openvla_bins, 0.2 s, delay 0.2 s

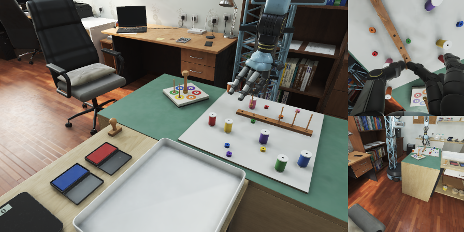R 354 -112 991, -6 85 52, -89 19 -42, 0, tips 0 -13 175, 30 102 174, 0 10 177, -30 103 173. Base. Camera 1390, -2 -83 -56

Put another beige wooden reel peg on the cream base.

91 116 148 128 128 128 0 128 128 128 128 127 128 128 128 128 128 128 128 128 128 128
